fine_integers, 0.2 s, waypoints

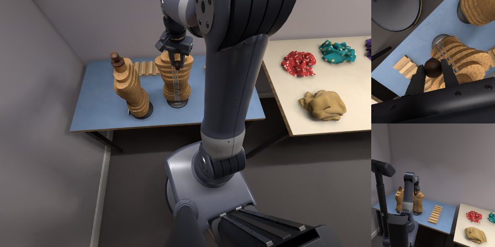R 485 0 401, 2 1 -100, 62 78 2, 32. Base. Camera -2 134 876, 40 -14 -91, -33 -94 0
48540,33,40096,10352,29536,191,3197,0,0,0

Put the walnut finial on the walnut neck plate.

51688,-344,44343,8830,30080,134,23,-9,-5,0
